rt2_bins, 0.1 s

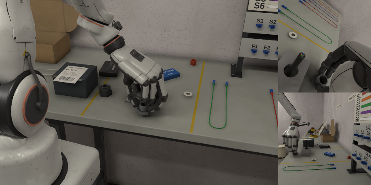R 461 -119 901, 0 -1 -100, 0 -100 1, 29, tips 21 42 176, 34 91 178, 9 93 178, -14 57 94, -30 56 85. Camera -302 -378 1418, 81 29 -51, 34 -94 0

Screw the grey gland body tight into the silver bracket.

0 128 128 128 128 128 128 242 129 135 126 128 124 127 128 125 127 128 128 127 128 128 127
